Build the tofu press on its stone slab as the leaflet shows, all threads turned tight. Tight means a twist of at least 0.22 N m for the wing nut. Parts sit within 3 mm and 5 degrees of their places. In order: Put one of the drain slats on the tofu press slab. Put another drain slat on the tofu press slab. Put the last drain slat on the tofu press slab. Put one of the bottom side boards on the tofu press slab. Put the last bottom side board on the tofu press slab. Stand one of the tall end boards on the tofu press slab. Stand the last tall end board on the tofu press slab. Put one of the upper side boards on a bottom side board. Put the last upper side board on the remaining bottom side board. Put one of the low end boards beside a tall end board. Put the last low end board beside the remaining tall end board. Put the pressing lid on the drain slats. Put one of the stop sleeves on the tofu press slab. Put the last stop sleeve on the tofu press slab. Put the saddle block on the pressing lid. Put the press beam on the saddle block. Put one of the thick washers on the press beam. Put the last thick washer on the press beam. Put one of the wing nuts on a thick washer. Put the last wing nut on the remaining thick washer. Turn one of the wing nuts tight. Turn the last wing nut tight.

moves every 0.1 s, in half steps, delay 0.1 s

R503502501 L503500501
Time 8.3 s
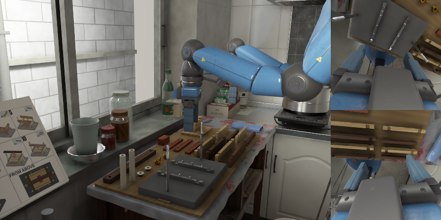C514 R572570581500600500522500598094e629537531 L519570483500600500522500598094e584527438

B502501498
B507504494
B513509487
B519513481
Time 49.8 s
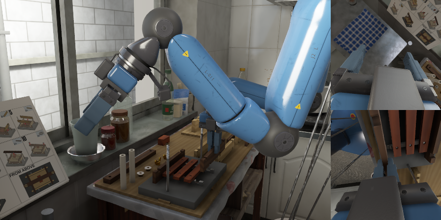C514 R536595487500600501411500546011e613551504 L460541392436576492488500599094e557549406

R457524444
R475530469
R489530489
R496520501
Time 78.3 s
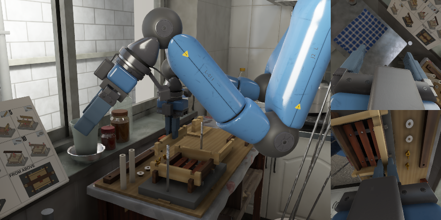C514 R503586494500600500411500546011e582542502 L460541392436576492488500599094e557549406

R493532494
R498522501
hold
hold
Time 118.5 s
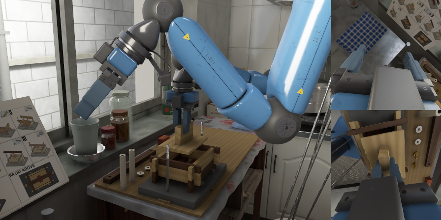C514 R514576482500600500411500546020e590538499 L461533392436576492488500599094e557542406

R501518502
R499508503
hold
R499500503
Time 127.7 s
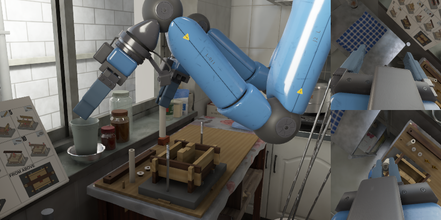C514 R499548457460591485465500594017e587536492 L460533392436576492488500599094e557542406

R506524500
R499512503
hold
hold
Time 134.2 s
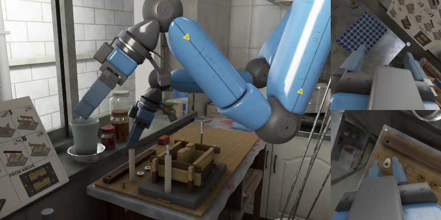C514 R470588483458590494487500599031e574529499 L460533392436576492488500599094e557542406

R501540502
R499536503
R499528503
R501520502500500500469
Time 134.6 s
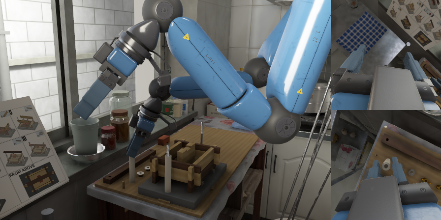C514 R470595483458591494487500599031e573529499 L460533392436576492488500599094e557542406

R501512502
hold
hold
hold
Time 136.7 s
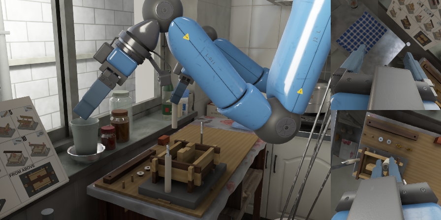C514 R510551504457590501503500600017e604542506 L460533392436576492488500599094e557542406

R584476549499512498500
R570496541499510498500
R554516535499508498500
R532528522500506500500
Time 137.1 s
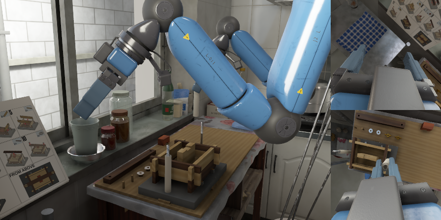C514 R528547513458590504511501599017e616544507 L460533392436576492488500599094e557542406

R513530510
R502522506
hold
hold
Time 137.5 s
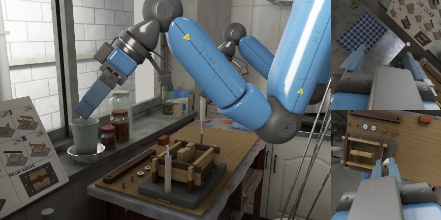C514 R531552515458590505513500599017e621544506 L460533392436576492488500599094e557542406

hold
R497502503
R497506503499500498500
R497510503
R497512503
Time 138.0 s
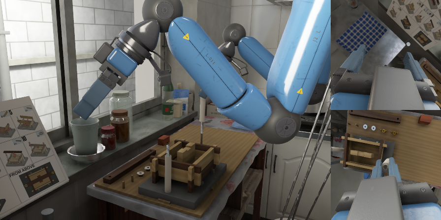C514 R530553515458591505513500599017e621544506 L460533392436576492488500599094e557542406

R499512503
R499512503
hold
R500504504
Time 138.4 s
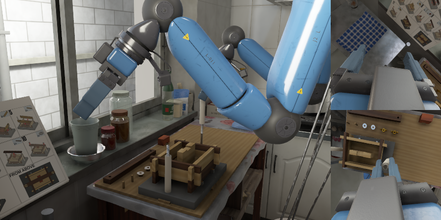C514 R530555515458591505513500599017e622544506 L460533392436576492488500599094e557542406

hold
hold
R499522503
R499542503
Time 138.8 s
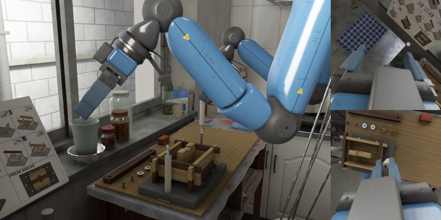C514 R530556515458591505513500599017e623544506 L460533392436576492488500599094e557542406

R499554503
R499560503501500502500
R499564503
R497566503
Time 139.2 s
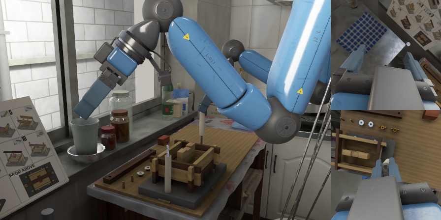C514 R530569515458590505513500599017e629544505 L460533392436576492488500599094e557542406

R500564504
R499562503
R499558503
R499550503
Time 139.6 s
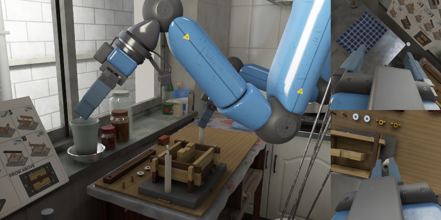C514 R530582515458590505513500599017e633544505 L460533392436576492488500599094e557542406

R497542503
R499534503
R497526503
R497518503
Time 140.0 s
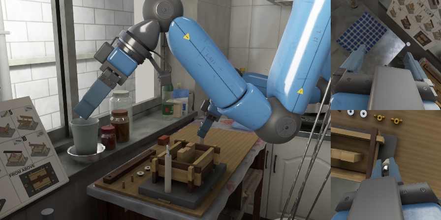C514 R530590515458590505513500599017e634544505 L460533392436576492488500599094e557542406

R497510503
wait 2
R497506503500500500500
R497502503
hold
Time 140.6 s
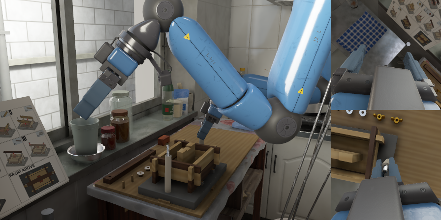C514 R530590515458590505513500599017e634544505 L461533392436576492488500599094e557542406

hold
hold
R499502503
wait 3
R499502503500500500510
R499502503500500500509
hold
hold
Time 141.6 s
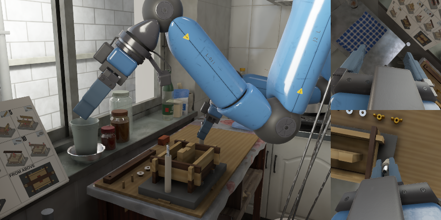C514 R530590515458590506513500599017e634544505 L460533392436576492488500599094e557542406

hold
hold
hold
R500490504
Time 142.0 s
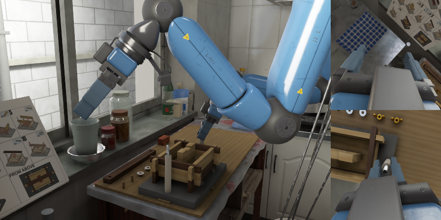C514 R530590515458590506513500599026e634544505 L460533392436576492488500599094e557542406

R498470505
R496448506
R496428506
R489428515
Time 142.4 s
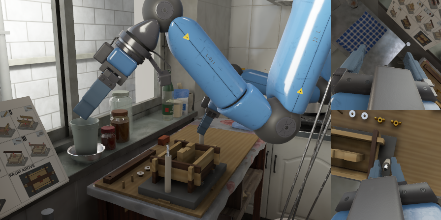C514 R530581515457590506513500599026e632544505 L460533392436576492488500599094e557542406

R477444528500504500540
R463474549499508498540
R450504571499514498540
R442528587500518500540
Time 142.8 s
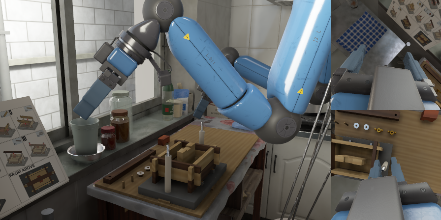C514 R524571523458591507517500599030e621544506 L460533392436576492488500599094e557542406

R442544598500518500533
R445552601500518500500
R447556600500520500500
R447558600500520500500
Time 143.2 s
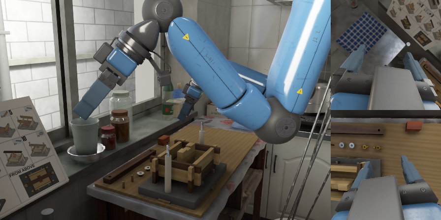C514 R512580543460591512530500595070e608543512 L460533392436576492488500599094e557542406

R445558601500520500500
R447558596503518501500
R450560592503516501500
R456560579500510500500
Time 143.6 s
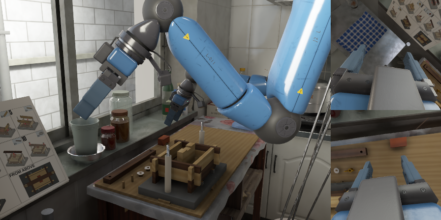C514 R501593564462591518543500590070e593538521 L460533392436576492488500599094e557542406

R465558563500504500500
R477554541
R489548521
R497534508
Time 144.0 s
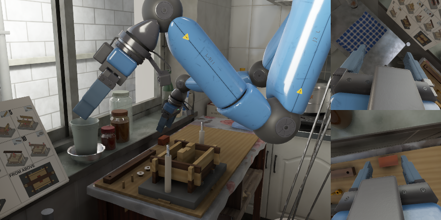C514 R495604576463591519546500589070e584532528 L460533393436576492488500599094e557542406

R499516503
hold
hold
hold
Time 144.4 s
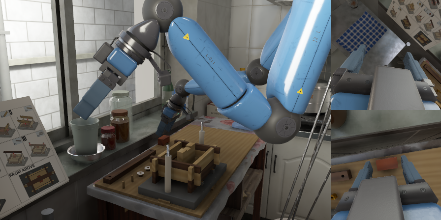C514 R495607576463591520546500589070e583532529 L460533392436576492488500599094e557542406

hold
R497504503
R497506503
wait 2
R499506503
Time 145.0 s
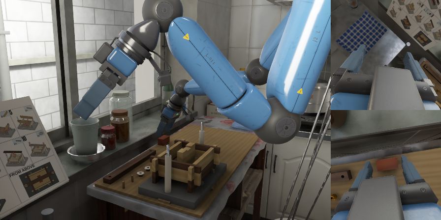C514 R495607576462591520546500589070e583532529 L460533392436576492488500599094e557542406

R501520502
R501532502
R499536503
R499532503
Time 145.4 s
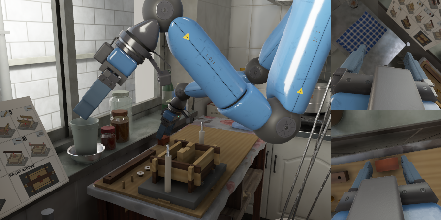C514 R495612576463591520546500589070e581531530 L460533392436576492488500599094e557542406

R499524503
R499518503500500500460
R499512503500500500460
R499506503500500500460
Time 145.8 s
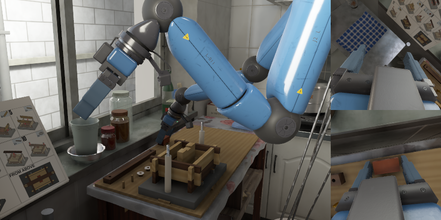C514 R495616576462591520546500589070e580530530 L460533392436576492488500599094e557542406

hold
hold
R499504503500500500460
R499500503500500500490
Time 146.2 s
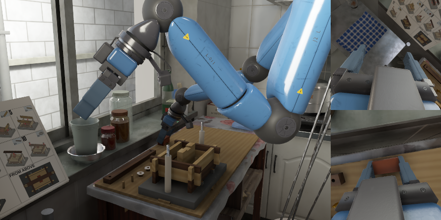C514 R495615576462590520546500589057e580530530 L460533392436576492488500599094e557542406

R499484498500500500490
R500464489500498500490
R504450462500490500500
R508442432499478498500
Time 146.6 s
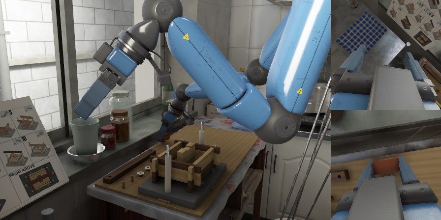C514 R495608572462590519544500590057e586534526 L460533393436576492488500599094e557542406

R511444408497460499500
R512448392498446501500
R513452385498440501500
R515452385500440500500
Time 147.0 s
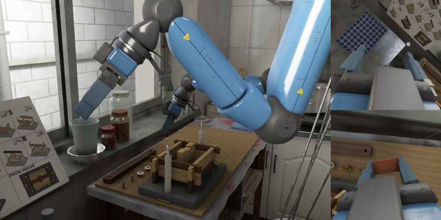C514 R498595549458591504509500600057e596540517 L460533392436576492488500599094e557542406

R521456384500438500500
R525458383497438499500
R530462383497438499500
R533466382497436499500
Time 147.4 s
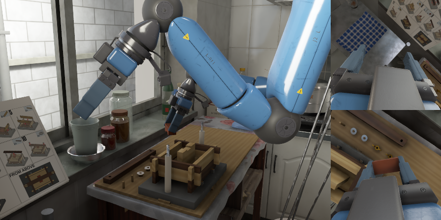C514 R504585524460591485464499593057e603542512 L460533392436576492488500599094e557542406

R534468384498436501500
R535470386498438501500
R532476391497442499500
R531488402499446498500
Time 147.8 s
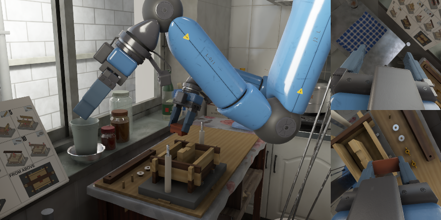C514 R511579498471591469427499568057e605543508 L460533392436576492488500599094e557542406

R524506420499456498500
R518522441497466499500
R509530469498480501500
R503530490498492501500
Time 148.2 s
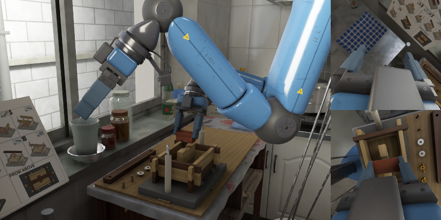C514 R515582485480591463412500547057e605543506 L460533392436576492488500599094e557542406

R503520501
R500508504500500500500
R499502503
hold
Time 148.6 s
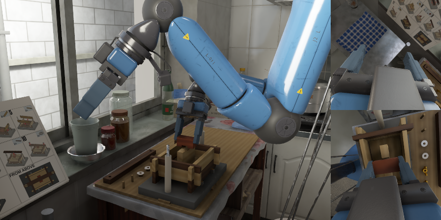C514 R516584485480591462411500546057e606543506 L460533392436576492488500599094e557542406

hold
hold
R500500504
hold
R499500503
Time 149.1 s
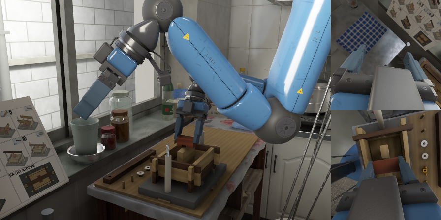C514 R516584485480591462411500546057e606543506 L460533392436576492488500599094e557542406

hold
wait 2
R499504503
R499508503
R499512503
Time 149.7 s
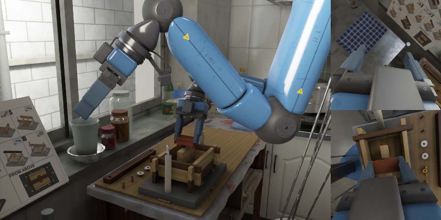C514 R515584484480591463411500546057e606543506 L460533392436576492488500599094e557542406

R499512503
R499512503
R499512503
R499512503
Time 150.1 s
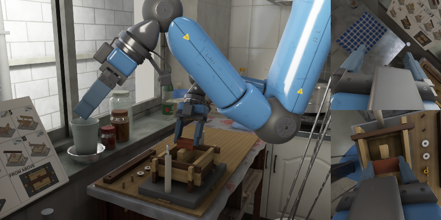C514 R515587484480591462411500546057e606543506 L460533392436576492488500599094e557542406

R499512503
R499510503
hold
hold
R499504503500498500510
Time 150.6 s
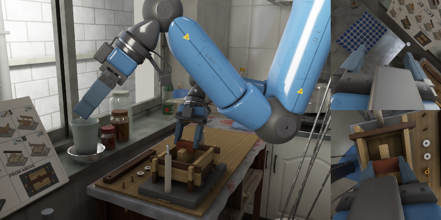C514 R515588484480591463411500546057e606543506 L460533392436576492488500599094e557542406

R499504503498498501508
R499504503498500501500
hold
R499502503
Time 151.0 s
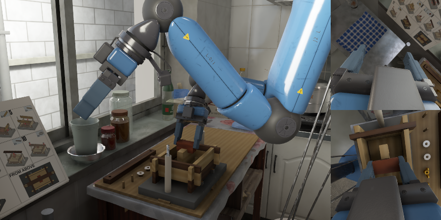C514 R516588484480590462411500546065e607543506 L460533392436576492488500599094e557542406

hold
R499490503
R499472503
R496460506
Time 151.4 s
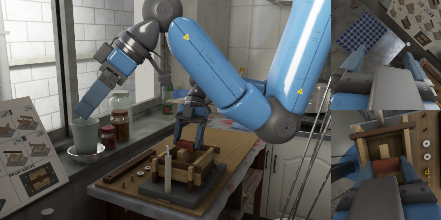C514 R516586484480590462411499546065e606543506 L460533392436576492488500599094e557542406

R490458508
R476462516
R458470529
R436482544
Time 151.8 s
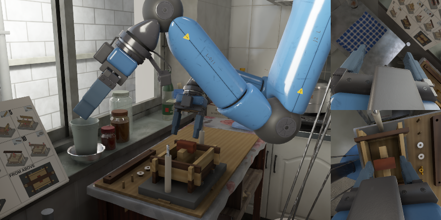C514 R512577486480590462411499546065e600541507 L460533392436576492488500599094e557542406

R418490554
R408498562498500501477
R405504565
R409508563498502501500
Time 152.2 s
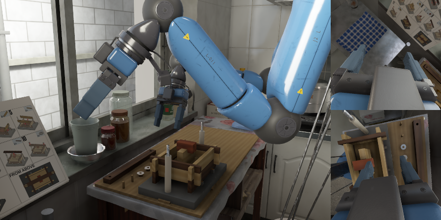C514 R494575498480590461411500546065e581534512 L460533392436576492488500599094e557542406

R414510561
R423512556
R433512548499500503500
R446512538
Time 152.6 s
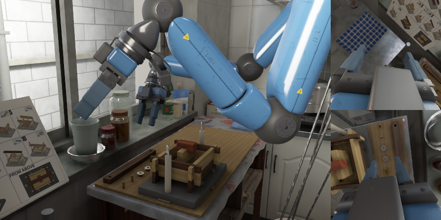C514 R477577511480589460411500546042e565522519 L460533392436576492488500599094e557542406

R462512530
R478510519500502500500
R488506509
hold
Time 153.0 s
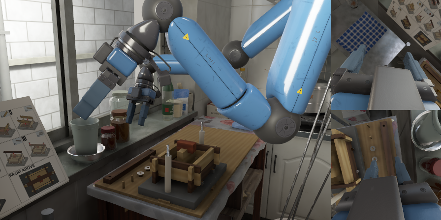C514 R470579516479589459411500547042e558515522 L460533392436576492488500599094e557542406

hold
hold
hold
hold
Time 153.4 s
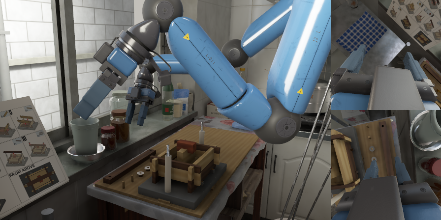C514 R469579516479589460412500547042e558515522 L460533392436576492488500599094e557542406

R497504503
hold
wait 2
R499506503 L499504503
R499518503e502516495 L499514503e499514496
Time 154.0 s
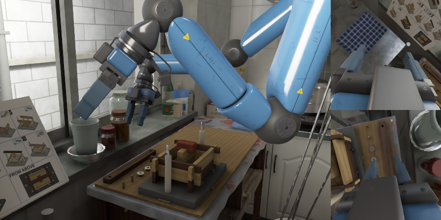C514 R469579516479589460412500547042e558515522 L460534392436576492488500599094e557542406

R499532503e502534495 L500530504e499530496
R499544503e502544495 L498542505e501540497
R497552503e498540494 L497550503e506542498
R497552503e498540494 L499552503e506542498
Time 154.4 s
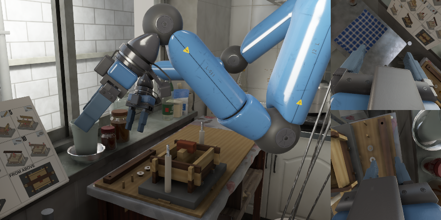C514 R470588516479589460412500547042e558523522 L460542392436576492488500599094e558550406

R497544503e500542496 L499544503e501542497
R499544503e500544496 L500540504e499540498
R499542503e502544495 L500540504e499540498
R499542503e500544496 L499542503e501540497
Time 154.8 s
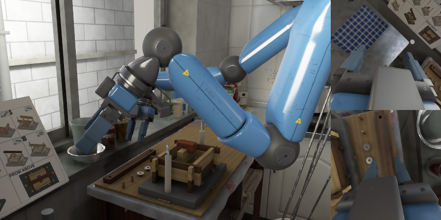C514 R469598516479589460412500547042e558532522 L460552392436576492488500599094e558559406

R497542503e500542496 L499540503e499540498
R497544503e500542496 L499540503e499540496
R499542503e502544495 L497540503e499540496
R499536503e504546494 L497534503e494538496
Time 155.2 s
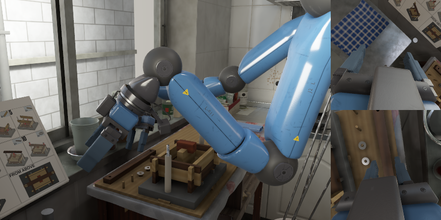C514 R469607516479589460412500547042e558540522 L460561392436576492488500599094e558568406

R499522503e504540494 L500520504e490532495
hold
hold
L499502503
